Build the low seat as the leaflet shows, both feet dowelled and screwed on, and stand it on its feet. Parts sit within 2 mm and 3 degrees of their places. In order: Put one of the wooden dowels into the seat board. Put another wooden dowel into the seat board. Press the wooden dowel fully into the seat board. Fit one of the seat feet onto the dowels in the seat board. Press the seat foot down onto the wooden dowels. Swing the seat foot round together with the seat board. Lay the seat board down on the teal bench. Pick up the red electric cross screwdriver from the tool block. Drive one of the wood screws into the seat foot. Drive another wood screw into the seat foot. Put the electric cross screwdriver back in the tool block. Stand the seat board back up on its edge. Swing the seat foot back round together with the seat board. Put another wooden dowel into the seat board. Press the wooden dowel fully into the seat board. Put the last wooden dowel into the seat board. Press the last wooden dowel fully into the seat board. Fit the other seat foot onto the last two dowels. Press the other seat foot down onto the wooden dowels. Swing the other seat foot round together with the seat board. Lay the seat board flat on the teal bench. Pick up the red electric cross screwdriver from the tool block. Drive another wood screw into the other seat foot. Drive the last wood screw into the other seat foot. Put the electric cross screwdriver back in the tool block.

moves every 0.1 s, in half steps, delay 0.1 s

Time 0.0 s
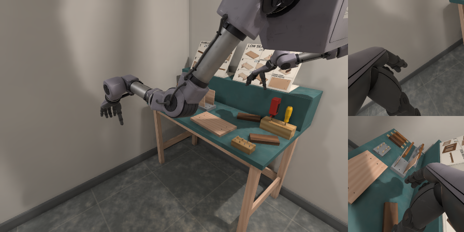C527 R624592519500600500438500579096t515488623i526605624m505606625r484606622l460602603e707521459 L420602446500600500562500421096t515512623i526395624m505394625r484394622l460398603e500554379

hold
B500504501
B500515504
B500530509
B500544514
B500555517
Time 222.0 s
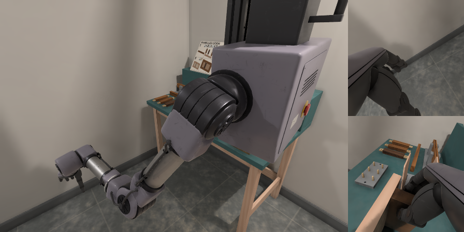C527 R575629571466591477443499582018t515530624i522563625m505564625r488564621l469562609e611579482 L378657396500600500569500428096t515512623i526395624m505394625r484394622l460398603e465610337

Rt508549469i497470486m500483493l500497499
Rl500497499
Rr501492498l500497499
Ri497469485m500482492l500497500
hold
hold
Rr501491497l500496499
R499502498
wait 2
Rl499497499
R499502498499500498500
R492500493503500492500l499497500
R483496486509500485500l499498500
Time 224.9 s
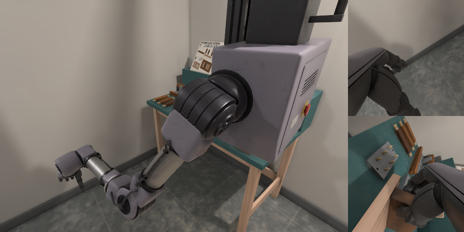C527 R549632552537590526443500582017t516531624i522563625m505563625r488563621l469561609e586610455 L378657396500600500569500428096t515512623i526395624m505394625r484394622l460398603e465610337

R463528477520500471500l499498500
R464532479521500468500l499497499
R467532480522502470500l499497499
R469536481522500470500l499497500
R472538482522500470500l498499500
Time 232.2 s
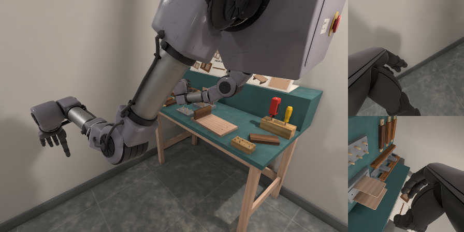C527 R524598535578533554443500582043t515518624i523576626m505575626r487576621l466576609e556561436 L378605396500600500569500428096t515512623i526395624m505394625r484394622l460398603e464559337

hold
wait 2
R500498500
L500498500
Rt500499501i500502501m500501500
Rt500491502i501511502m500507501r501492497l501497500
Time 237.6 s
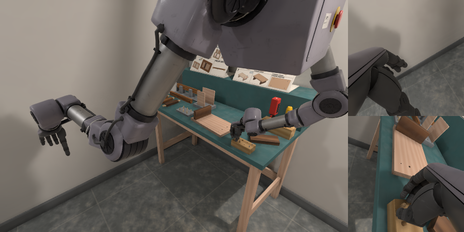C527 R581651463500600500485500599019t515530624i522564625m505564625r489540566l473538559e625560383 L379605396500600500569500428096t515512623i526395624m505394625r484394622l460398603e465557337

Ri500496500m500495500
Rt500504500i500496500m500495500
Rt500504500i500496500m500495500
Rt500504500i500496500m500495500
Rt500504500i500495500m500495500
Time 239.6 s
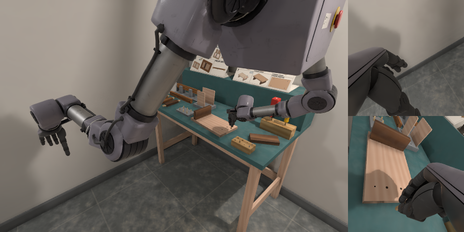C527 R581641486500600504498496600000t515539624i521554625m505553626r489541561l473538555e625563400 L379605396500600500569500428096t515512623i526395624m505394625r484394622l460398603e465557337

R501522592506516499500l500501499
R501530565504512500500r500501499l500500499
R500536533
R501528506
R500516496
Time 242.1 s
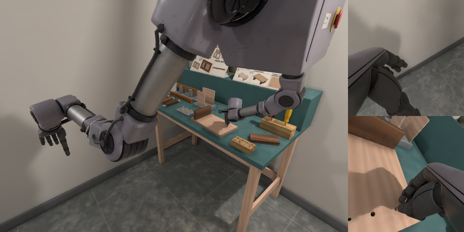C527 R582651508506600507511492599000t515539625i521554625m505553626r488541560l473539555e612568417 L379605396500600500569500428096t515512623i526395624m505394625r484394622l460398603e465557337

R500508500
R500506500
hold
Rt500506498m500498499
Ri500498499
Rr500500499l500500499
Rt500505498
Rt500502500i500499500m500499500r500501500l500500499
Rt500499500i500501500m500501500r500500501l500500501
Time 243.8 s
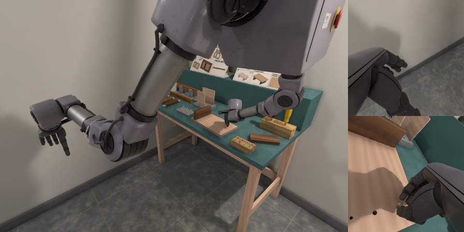C527 R582653508507600507511492599015t515532625i522561626m505561625r489541562l473539556e611568418 L379605396500600500569500428096t515512623i526395624m505394625r484394622l460398603e465557337

hold
Rl500500501
Rr500500501
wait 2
R500498500
R500492500
R500484500
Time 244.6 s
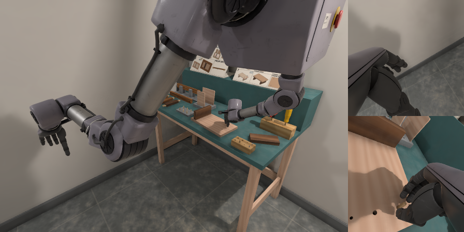C527 R582653508506600507511492599020t515529625i522564626m505564625r489540566l473538559e611568418 L379605396500600500569500428096t515512623i526395624m505394625r484394622l460398603e465557337

R500478500
R501478497499500503500
R503486492498500505500
R507496486494502507500
R510504482493502508500
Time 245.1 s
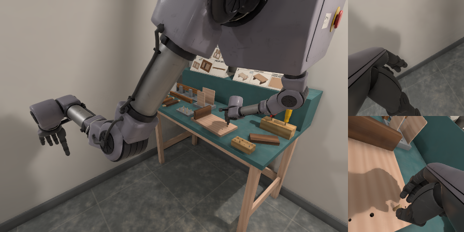C527 R582648507505600507511493599020t515529625i522564626m505564625r489540566l473538559e615567416 L379605396500600500569500428096t515512623i526395624m505394625r484394622l460398603e465557337

R509506485493502508500
R506504489
hold
R500500500
hold
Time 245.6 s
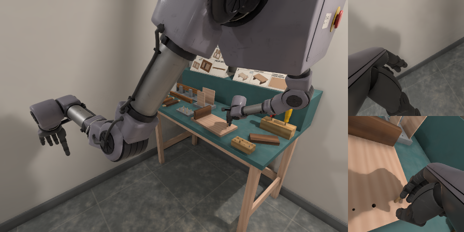C527 R583649504500600502513498599020t515529625i522564626m505564625r489540566l473538559e617566415 L379605396500600500569500428096t515512623i526395624m505394625r484394622l460398603e465557337

hold
hold
R501504497
R501508497
R501510497
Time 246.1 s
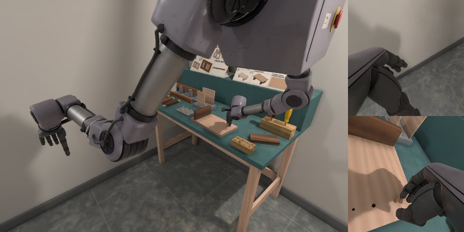C527 R584649504500600502513498599020t515529625i522564626m505564625r489540566l473538559e617566415 L379605396500600500569500428096t515512623i526395624m505394625r484394622l460398603e465557337

R501510497
R500512496
R500514496498500501500
R500516496
R501518493i500502500
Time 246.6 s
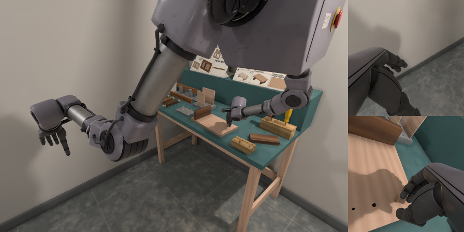C527 R584651504500600503512497599019t515529625i522563625m505564625r489540566l473538559e617567415 L379605396500600500569500428096t515512623i526395624m505394625r484394622l460398603e465557337

R500518491
R500520491i500504501
R500522491
R499524489
R501526488i500505502
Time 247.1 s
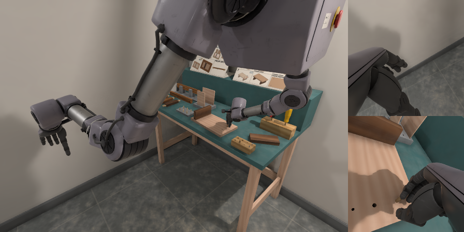C527 R584652505499600504512496599019t515529625i522562624m505564625r489540566l473538559e616567415 L379605396500600500569500428096t515512623i526395624m505394625r484394622l460398603e465557337

R500526487i501506503
R500526487i501507503
Ri501508503
Ri501510503
Ri501511504
R500522485
R500516485i501512504
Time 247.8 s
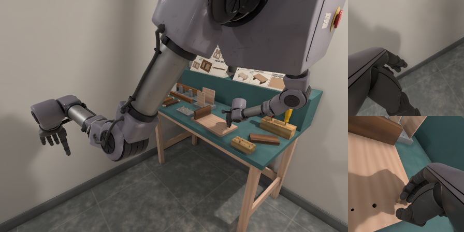C527 R584652505499600504512496599018t515529625i522561624m505564625r489540566l473538559e616567415 L379605396500600500569500428096t515512623i526395624m505394625r484394622l460398603e465557337

R500506487i501512504
R500480487i501512503
R501456484497498499500
R504452456497490499500i500499499
R505470416497484499500i499492498
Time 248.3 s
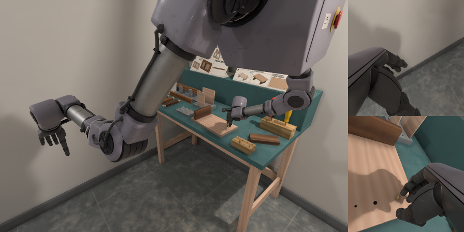C527 R584648502499600503512497599024t515529625i523573628m505564625r489540566l473538559e619566413 L378604396500600500569500428096t515512623i526395624m505394625r484394622l460398603e464557337

R504486390497482499500i499492498
R505486386497480499500
R505486387498480501500i500498499
R505488387498480501500
R504492390498482501500
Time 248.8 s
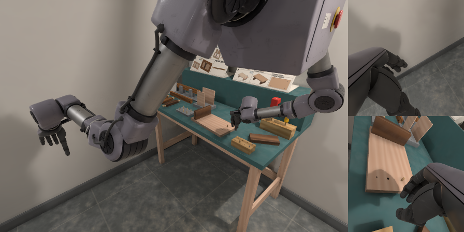C527 R585642478500600501496499600020t515529625i522565626m505564625r489540566l473538559e629560392 L379604396500600500569500428096t515512623i526395624m505394625r484394622l460398603e464557337

R503498402498484501500
R502514437498490501500
R501528473498494501500
R499522498
hold
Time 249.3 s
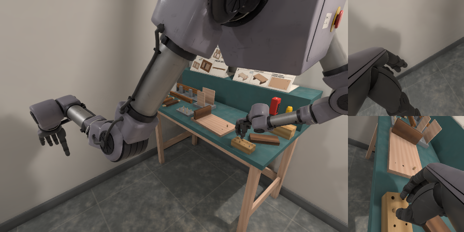C527 R586643458500600500485500599020t515529625i522564625m505564625r489540566l473538559e631554377 L379605396500600500569500428096t515512623i526395624m505394625r484394622l460398603e465557337

hold
hold
hold
hold
R500508500
R502516499
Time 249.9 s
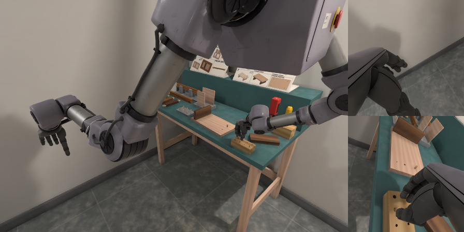C527 R586644458500600500485500599020t515529625i522564625m505564625r489540566l473538559e631554378 L379605396500600500569500428096t515512623i526395624m505394625r484394622l460398603e465557337

R500522500
R500522500500502500500
R499520498
R501518497
R501512497
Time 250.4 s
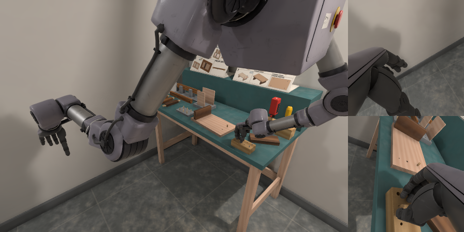C527 R586650458500600500486500599020t515529625i522564625m505564625r489540566l473538559e629556379 L379604396500600500569500428096t515512623i526395624m505394625r484394622l460398603e465557337

hold
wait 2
R501500502t500505499i500497500m500497500
R500500504t500506499i500496500m500495500
Rt500506500i500496500
Rt500504500i500495500m500495500
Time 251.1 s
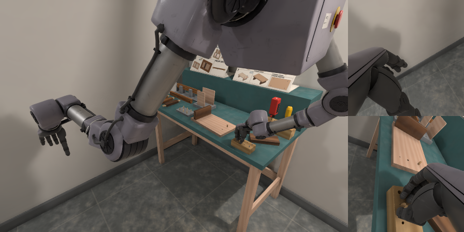C527 R586651458500600500486500599014t515533624i522562625m505562625r489540566l473538559e629556380 L379605396500600500569500428096t515512623i526395624m505394625r484394622l460398603e465557337

Rt500503500i500495500m500495500
Rt500504500i500495500m500495500
Rt500504500i500495500m500495500
R500498500t500499500i500495500m500495500
R500492500t500502499i500499499m500499499
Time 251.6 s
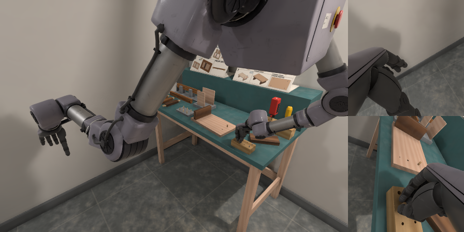C527 R586651458500600500486500599003t515537625i521556625m505555625r489540566l473538559e629556380 L379605396500600500569500428096t515512623i526395624m505394625r484394622l460398603e465557337

R502486499t500507498i500498499m500499499r500500498l500500499
R501480497i500500499r500500497l500500497
R499476498m500498499
R499472498i500498499r500500497
R500470500m500496498r500500497l500500498
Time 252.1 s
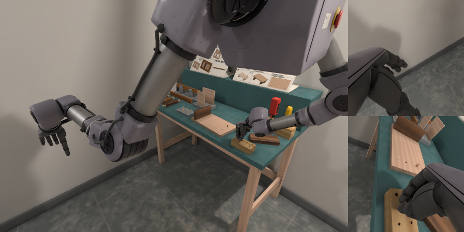C527 R586647458500600500485500599000t515540624i521554625m505555625r489540563l473538557e630555378 L379605396500600500569500428096t515512623i526395624m505394625r484394622l460398603e465557337

R497466512502502499500l500500498
R490468531502506499500
R480482562504510498500m500497499r500501498l500501498
R470500589504514500500
R466510604506518499500
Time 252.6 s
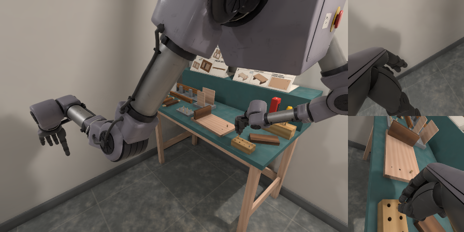C527 R584640464500600501489499599000t515539624i521554625m505554625r489540560l473538554e630556380 L379605396500600500569500428096t515512623i526395624m505394625r484394622l460398603e465557337

R466510604506518499500
R466510604506518499500
R465512602506518499500
R469518596506516499500
R473526581504514500500
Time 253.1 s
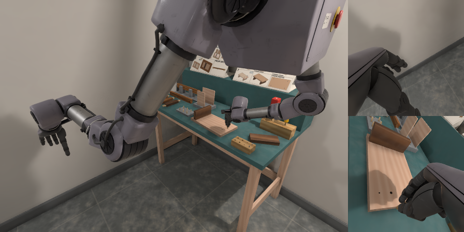C527 R576643491501600506505494600000t515539624i521554625m505554625r488541559l473539553e617566401 L379605396500600500569500428096t515512623i526395624m505394625r484394622l460398603e465557337

R485532549
R493532519502504499500
R500524500
hold
hold
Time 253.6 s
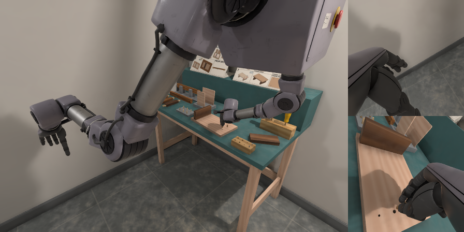C527 R572650502502600508512492599000t515539624i521554625m505554625r488541559l473539553e608569412 L379605396500600500569500428096t515512623i526395624m505394625r484394622l460398603e465557337

hold
R500502496501500497500
R499506494502500495500
R499508494502500495500
R497508495502500495500
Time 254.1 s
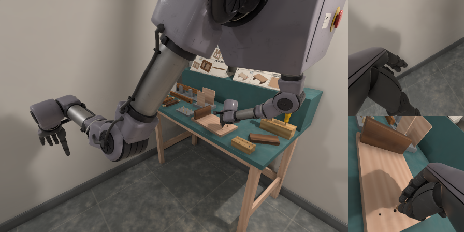C527 R572650501503600509512491599000t515539624i521554625m505554625r488541559l473539553e607569411 L379605396500600500569500428096t515512623i526395624m505394625r484394622l460398603e465557337

R499506498
R500506500501500497500
R503506501
R500506500
R499506498
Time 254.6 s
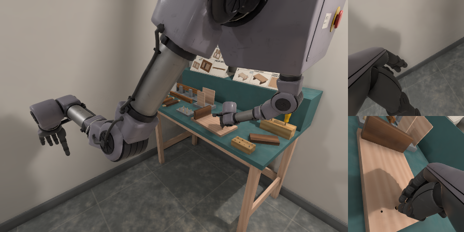C527 R572652501506599510512489599000t515539624i521554625m505554625r488541559l473539553e606569411 L379605396500600500569500428096t515512623i526395624m505394625r484394622l460398603e465557337

R500506500t501504499m500496498r500501500
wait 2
R502502499
hold
Rt500504499i500499500m500498499
Rt500501500m500499500
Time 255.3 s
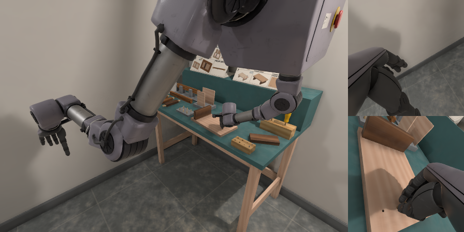C527 R572653501506599510512489599001t516538625i521555625m505554625r488542559l473539553e605569412 L378605396500600500569500428096t515512623i526395624m505394625r484394622l460398603e465557337

Rt500499500i500501500m500501500
hold
Rt500499500i500501500m500501500
Rt500499500i500501500m500502500
Rt500497500i500503500m500504500
Rt500493500i501508500m500508500r500499502l500499502
Rt500492500i501511500m500508501r500499504l500499504
Ri501506500m500506500r500499505l500499505
Rr500499504
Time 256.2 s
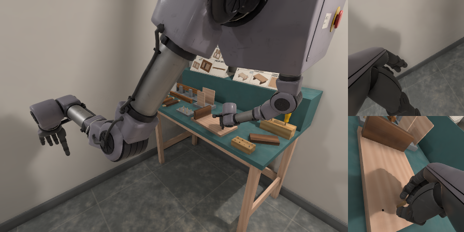C527 R572653501506599510512489599018t516531625i522565625m505563625r489541562l473538556e605569412 L379605396500600500569500428096t515512623i526395624m505394625r484394622l460398603e465557337

Ri500499500m500501500r500499503l500500502
Rl500500501
Rl500500501
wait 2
R500498500
R500488500
R500478500
R503478497496500502500
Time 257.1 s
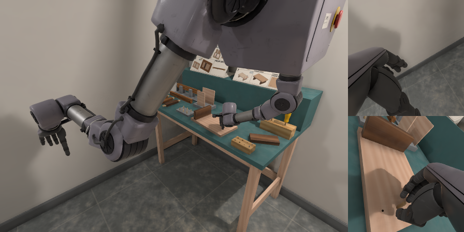C527 R572652501506599510511489599021t515529625i522565625m505564625r489540565l473538559e606569411 L379605396500600500569500428096t515512623i526395624m505394625r484394622l460398603e465557337

R505482491494500505500
R509492485490500507500r500500501
R511500480486500509500
R507502486490500507500
hold
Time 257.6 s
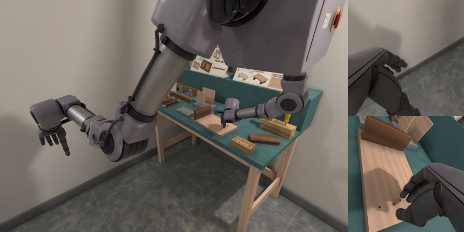C527 R573649498503600505512495599021t515529625i522565625m505564625r489540566l473538559e610569409 L379605396500600500569500428096t515512623i526395624m505394625r484394622l460398603e465557337

hold
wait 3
R501500502
hold
hold
hold
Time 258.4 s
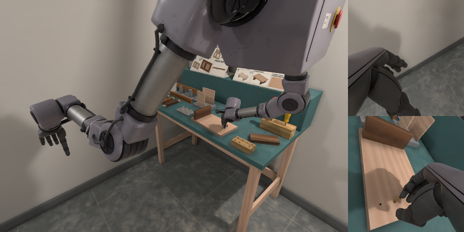C527 R574649497500600502512498599021t515529625i522565625m505564625r489540566l473538559e611568409 L379605396500600500569500428096t515512623i526395624m505394625r484394622l460398603e465557337

R501504497
R499506494
R499508494
R500510496
R501512497
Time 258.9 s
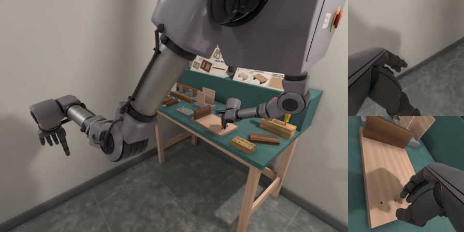C527 R573650497500600502512498599020t515529625i522565625m505564625r489540566l473538559e611568409 L379605396500600500569500428096t515512623i526395624m505394625r484394622l460398603e465557337

R501514497
R500514496
R499516494i500501501
R501518493
R501520493i500502502
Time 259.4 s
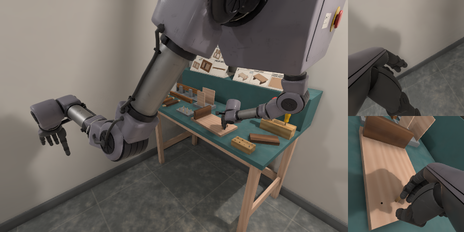C527 R573651497500600503512497599020t515529625i522563624m505564625r489540566l473538559e610569409 L379605396500600500569500428096t515512623i526395624m505394625r484394622l460398603e465557337

R500522491i500503502
R501524488i500505502
R501526488
R500528487i501507502
hold
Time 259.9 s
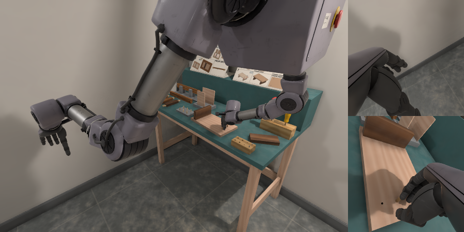C527 R573652498500600504512496599018t515529625i522560624m505564625r489540566l473538559e610569409 L379605396500600500569500428096t515512623i526395624m505394625r484394622l460398603e465557337

R500526487i501509503
Ri501510503
Ri501511503
R500524485i501512503
R500518485i501513503
R500506487i501513503
R502484490i501513503
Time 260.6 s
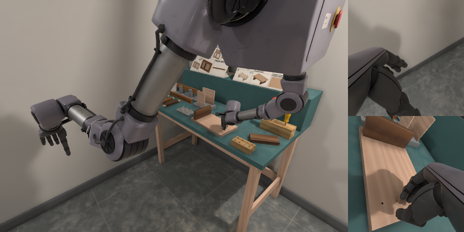C527 R573652498500600504512496599019t515529625i522561624m505564625r489540566l473538559e610569409 L379605396500600500569500428096t515512623i526395624m505394625r484394622l460398603e465557337

R508464494
R536464488497506499500i500499500
R568484471498512501500i499492499
R588504457498516501500i499491498
R592512456500516500500
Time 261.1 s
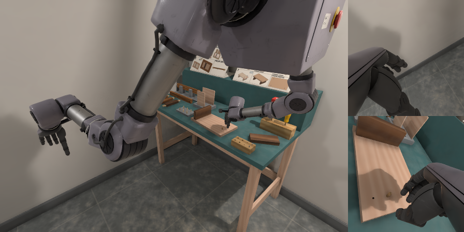C527 R578647494500600502515498599024t515529625i523572627m505564625r489540566l473538559e618566405 L378604396500600500569500428096t515512623i526395624m505394625r484394622l460398603e464557337

R593512457499516498500
R592514456499516498500
R592512456500518500500
R590514456498516501500
R576510465498514501500
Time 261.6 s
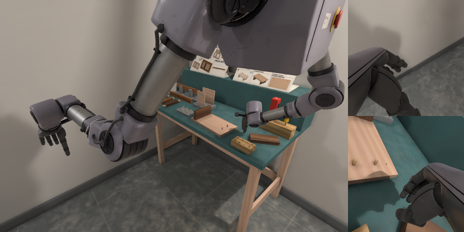C527 R604650482500600501530499595021t515529625i522565625m505564625r489540566l473538559e634559399 L378604396500600500569500428096t515512623i526395624m505394625r484394622l460398603e464557337

R556508474500510500500
R531506486
R511504495
hold
hold
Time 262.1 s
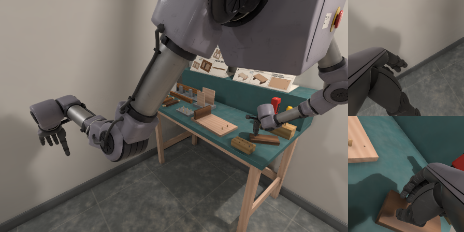C527 R616651476500600501537499593021t515529625i522565625m505564625r489540566l473538559e641554397 L379605396500600500569500428096t515512623i526395624m505394625r484394622l460398603e465557337

hold
Rt499496501i500506502m500496498
Rt499484502i502519503m500485485
Rt499470501i503532501m500479468
Rt500465498i503533498m500486459
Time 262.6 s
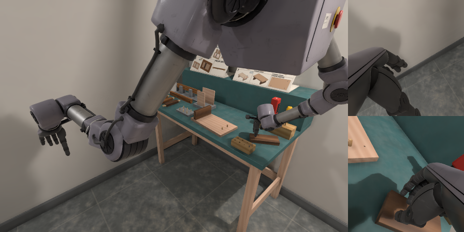C527 R616651476500600501537499593030t515520626i523577628m505554617r489540566l473538559e641554397 L379605396500600500569500428096t515512623i526395624m505394625r484394622l460398603e465557337

Rt501473496i502522496m500494465
Rm500500482
Rm500500492
hold
hold
hold
